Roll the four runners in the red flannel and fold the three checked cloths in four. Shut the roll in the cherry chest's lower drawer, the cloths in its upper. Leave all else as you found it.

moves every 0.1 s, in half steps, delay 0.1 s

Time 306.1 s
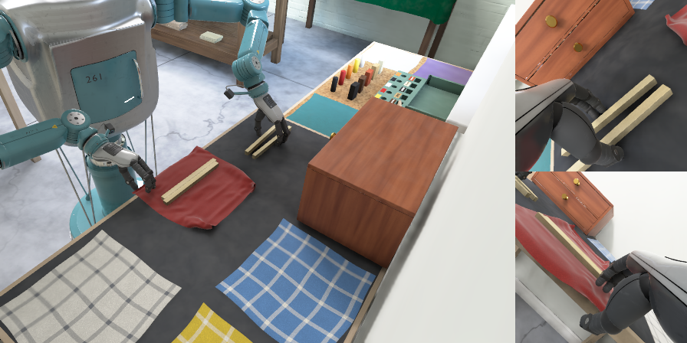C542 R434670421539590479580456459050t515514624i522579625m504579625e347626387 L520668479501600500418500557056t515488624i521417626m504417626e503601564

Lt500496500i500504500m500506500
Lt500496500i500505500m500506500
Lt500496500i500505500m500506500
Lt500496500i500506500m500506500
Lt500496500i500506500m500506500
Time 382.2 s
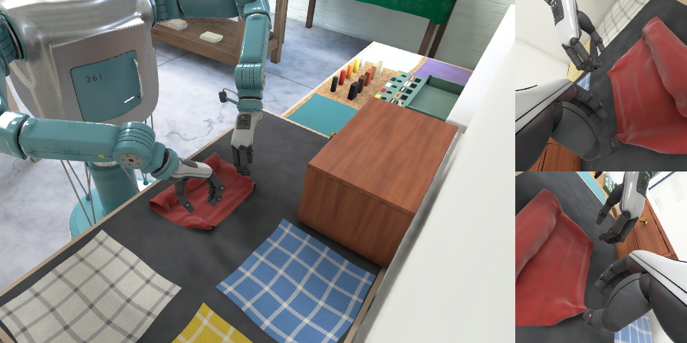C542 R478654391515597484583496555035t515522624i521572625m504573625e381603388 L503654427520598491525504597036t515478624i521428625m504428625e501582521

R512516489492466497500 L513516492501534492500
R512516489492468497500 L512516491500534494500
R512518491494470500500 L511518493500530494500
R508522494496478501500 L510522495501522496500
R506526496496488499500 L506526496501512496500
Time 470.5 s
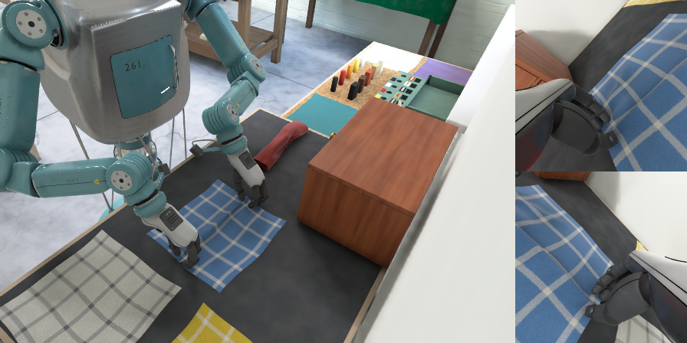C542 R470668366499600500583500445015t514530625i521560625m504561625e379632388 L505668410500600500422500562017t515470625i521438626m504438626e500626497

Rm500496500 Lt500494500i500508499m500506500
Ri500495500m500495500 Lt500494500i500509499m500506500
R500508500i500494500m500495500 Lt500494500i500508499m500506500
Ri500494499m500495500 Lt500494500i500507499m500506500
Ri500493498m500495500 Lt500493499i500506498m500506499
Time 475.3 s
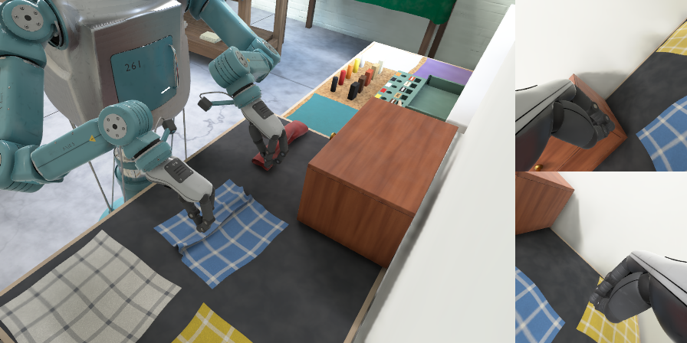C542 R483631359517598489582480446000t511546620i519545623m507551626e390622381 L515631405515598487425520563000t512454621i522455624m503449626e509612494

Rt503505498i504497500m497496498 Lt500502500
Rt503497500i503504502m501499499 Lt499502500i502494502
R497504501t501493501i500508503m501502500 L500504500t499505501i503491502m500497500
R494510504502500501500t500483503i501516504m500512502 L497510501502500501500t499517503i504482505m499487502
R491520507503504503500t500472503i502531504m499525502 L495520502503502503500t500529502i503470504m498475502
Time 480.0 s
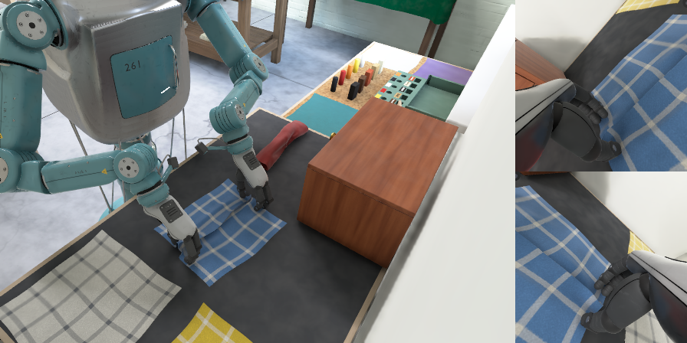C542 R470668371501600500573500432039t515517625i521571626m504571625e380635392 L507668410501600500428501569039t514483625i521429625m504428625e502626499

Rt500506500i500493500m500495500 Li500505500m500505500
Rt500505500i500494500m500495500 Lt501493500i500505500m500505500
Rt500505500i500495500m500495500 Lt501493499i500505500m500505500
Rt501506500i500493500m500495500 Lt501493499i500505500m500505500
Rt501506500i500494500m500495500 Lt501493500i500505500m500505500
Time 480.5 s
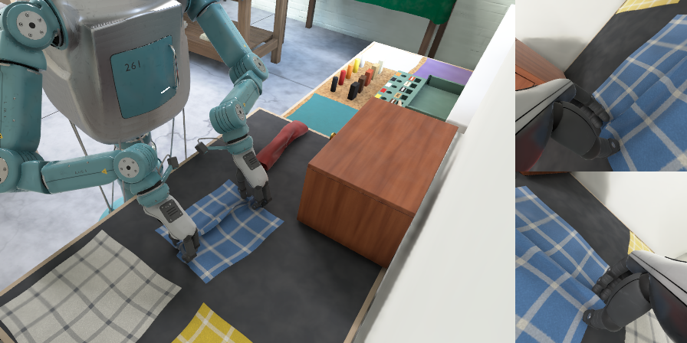C542 R470668371501600500573500432025t515522625i521562626m504563625e380635392 L507668410501600500428501569027t515479625i521436625m504436625e502626499

Rt501506500i500493500m500495500 Li500505500m500505500
Rt500507500i500493500m500495500 Lt500495500i500505500m500505500
Rt500507500i500493499m500495500 Lt500494500i500505500m500505500
Rt500507500i500492498m500495500 Lt500493500i500506500m500505500
Rt500507499m500495500 Lt500493500i500506500m500505500
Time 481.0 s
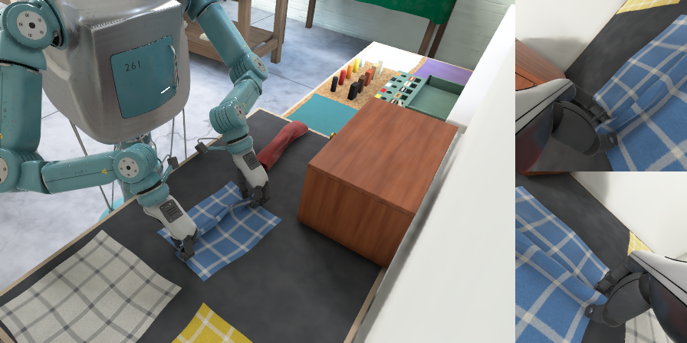C542 R470668371501600500573499432009t515529625i521552626m504555625e380635392 L507668409501600499428501569013t515472625i521443626m504444625e502626499

Rt500508499m500495500 Lt500493500i500506500m500505500
Rt500503499m500494499 Lt500493500i500506499m500505500
Rt501506499i500498499m500498499 Lt501491499i500505498m500505499
Rt501512497i499494498m501498499 Lt501492498i500504499m500502499
Rt501517495i499491496m501497498 Lt501487496i499507497m500503498
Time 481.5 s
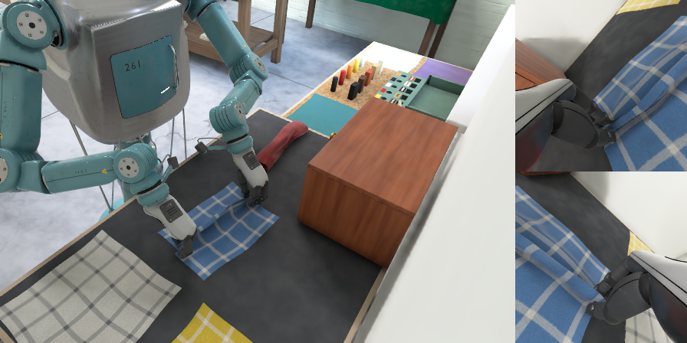C542 R470668371501600500573500432001t515532625i521548625m504549625e380635392 L507668409501600499428501569001t514467626i521451625m504451626e502626499

Ri499490496 Lt502482494i498511496m500505498
Rt502516495m500496498 Lt502482494m500505498
hold
Ri497491496
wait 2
L502510501502500501500
Rt502516495
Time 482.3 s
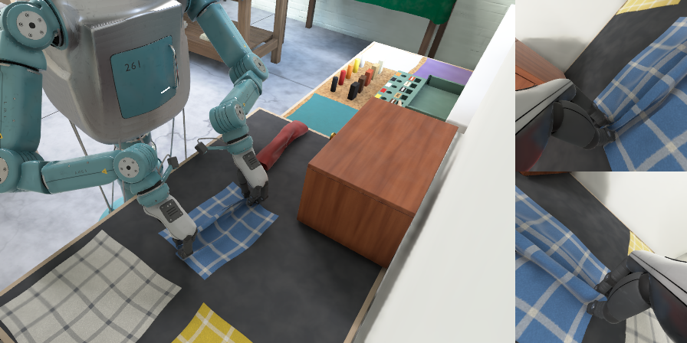C542 R470668371501600500573500432000t514534625i521548625m504550625e380635392 L507668409501600499428501569000t514465625i520451625m504451626e502626499

hold
Li500510496
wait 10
R499504497 L501506503
R499498497 L501500503
R499490497 L500492500
R500480500 L500482500
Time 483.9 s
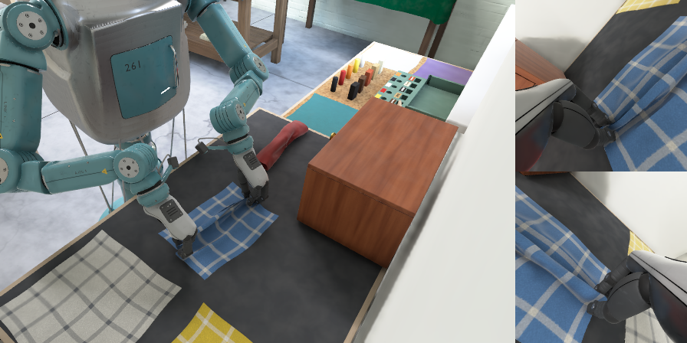C542 R470668371500600500573500432000t514534625i521548625m504549625e380635391 L507668409501600500428501569000t514466625i521452625m504451625e502626499

R500474500 L500474500
R500472500 L500472500
R500472500 L500474500
R500476500 L500476500
R500482500 L500482500
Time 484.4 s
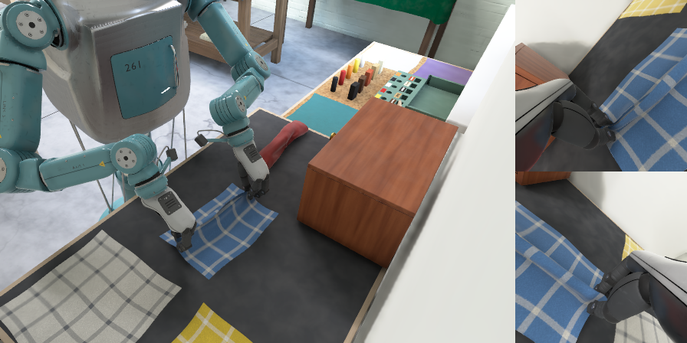C542 R470661371501600500573500432000t514534625i521548625m504549625e381634390 L507662410501600500428501569000t514465625i521452625m504452625e503624498

R500488500 L500488500
R500494500 L500494500
hold
hold
R503496499 L503494499
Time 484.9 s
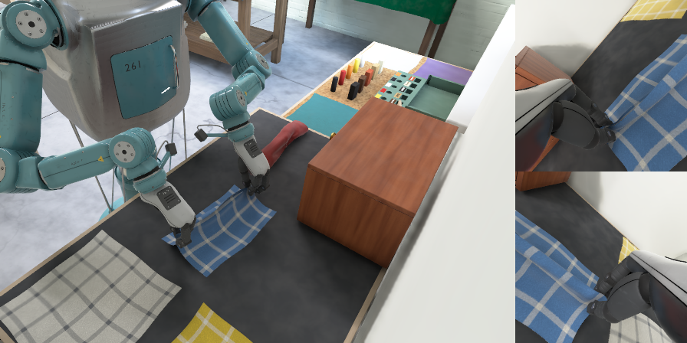C542 R470658371501600500573500432000t514534625i521548625m504549625e382633389 L507659410501600500428500569000t514465625i521452625m504452625e503623498

R506488496500498500500 L503486499498500499500
R511476493498496499500 L503476497
R512468491497494497500 L505468498497498497500
R514462490497492497500 L505462498497496497500
R515462488497492497500 L508462496497496497500
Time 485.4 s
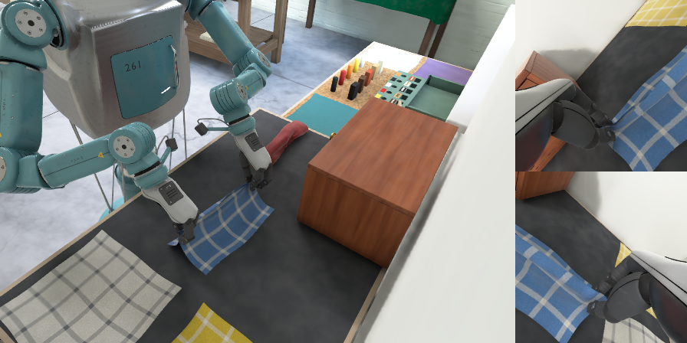C542 R472653369502600499575498434000t514534625i521548625m504549625e384631388 L508653409502600498427503569000t514465625i521452625m504452625e504621497

R519464488495492496500 L511464493497498497500
R522468486496492494500 L513468492498496495500e509480493
R525474483496492494500 L516474491496496494500
R529480478496492494500 L519480488494496494500
R531482479494492492500 L522482486494494494500
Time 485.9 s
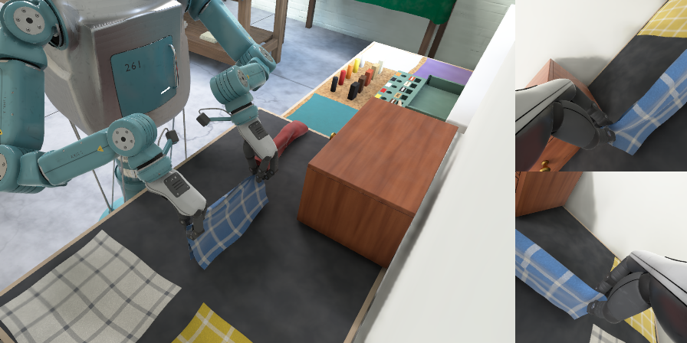C542 R478644365506600495580492440000t514534625i521548625m504549625e388628385 L511644407506600495425508566000t514465625i521452625m504452625e506617495

R531482479494494492500 L522480485494494494500
R531482479494494492500 L522482485494496494500
R528484480496492492500 L522484486494496494500
R522488485496494494500 L516488491496496494500
R514492490 L511492493
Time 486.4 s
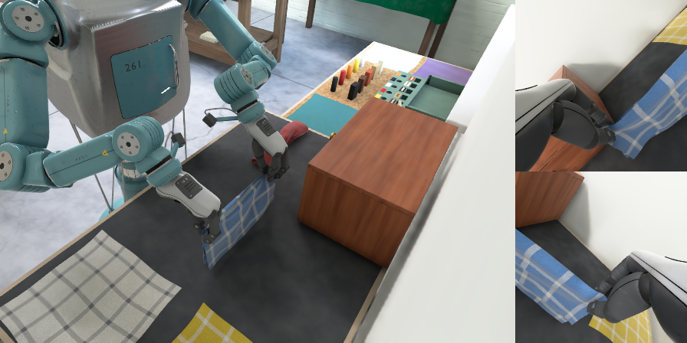C542 R486640359513599492583484446000t514534625i521548625m504549625e392625384 L518640403512599490423516562000t514465625i521452625m504452625e506615494

R506496496499498497500 L503496497
hold
hold
L500500500
hold
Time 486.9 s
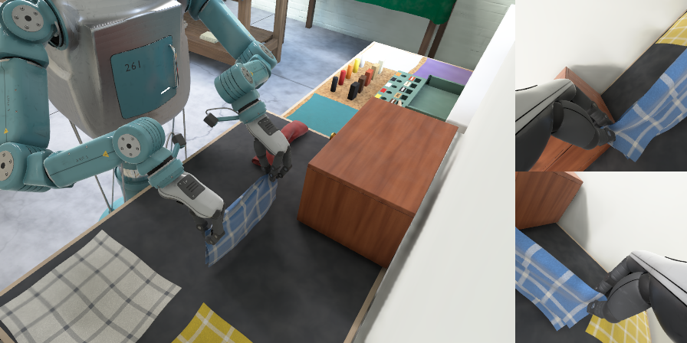C542 R487639358515598491583483448000t514534625i521548625m504549625e393625383 L518639402513599489423517561000t514465625i521452625m504452625e506614493

hold
hold
hold
hold
hold
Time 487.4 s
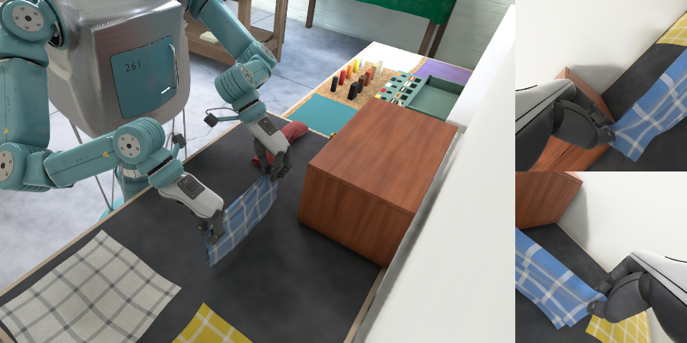C542 R487639358515598491583483447000t514534625i521548625m504549625e393625383 L518639402513599489423517561000t514465625i521452625m504452625e506614493

R497504501 L497506503498500499500
R494512506499500497500 L494512506497500497500
R488522511496500494500 L487522512496500494500
R482530515494500494500 L484530516494500492500
R477534517494500492500 L478534520494500492500
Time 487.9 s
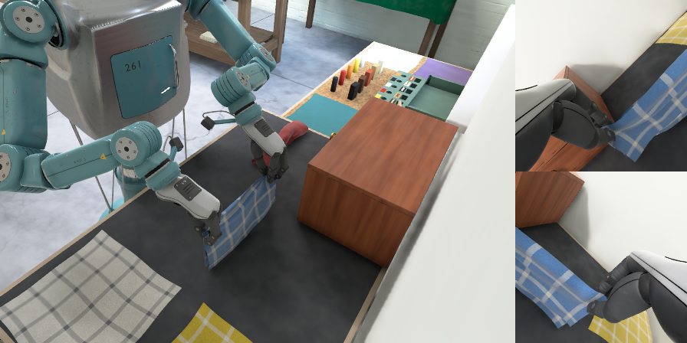C542 R485642360517598489583479448000t514534625i521548625m504549625e391627384 L517642404516598487424521561000t514465625i521452625m504452625e506616495

R474534520494500492500 L474534520494500494500
R470532524494500492500 L471532522494500494500e498524525
R470530524494500492500 L470532524494500492500
R469530523497500490500 L470530525494500492500
R468532525497500490500 L468530525494500492500
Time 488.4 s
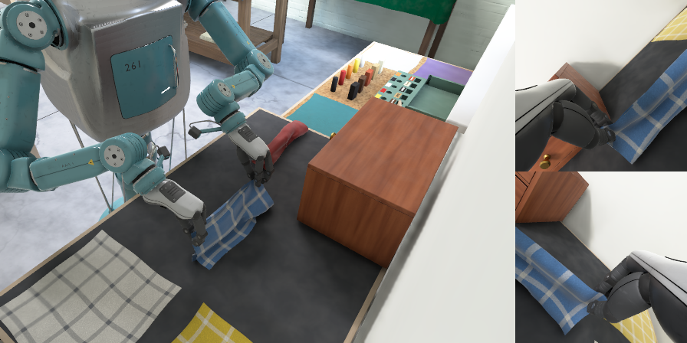C542 R478651365525595484581470449000t514534625i521548625m504549625e378633389 L510651410523595481425530560000t514465625i521452625m504452625e505624501

R468530525494500492500e450512522 L468530525494500492500
R470530525494500492500e452510523 L470530525494500492500
R470530525494500492500 L470528525494498494500
R470528525494500492500 L470528524494500494500
R470526524494500494500 L470528524494500492500
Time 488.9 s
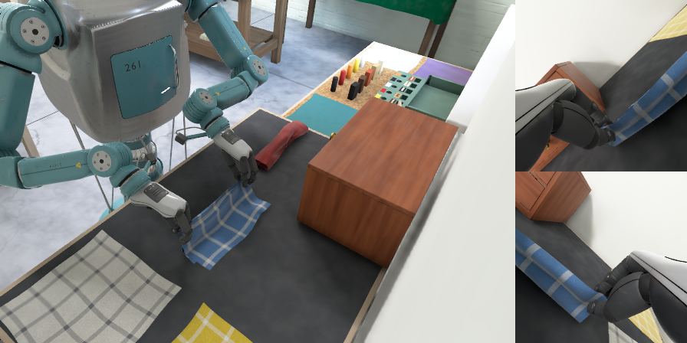C542 R470658372533592479578461451000t514535625i521549625m504549625e365636396 L502658416530592476428538557000t514465625i521452625m504452625e502631507

R470524524496500494500 L470526524494500492500
R471524522496500492500 L470522524496500494500e491514514
R471520522496500492500 L473520522498500495500
R474516520 L474516520497500497500
R476512519 L474512519
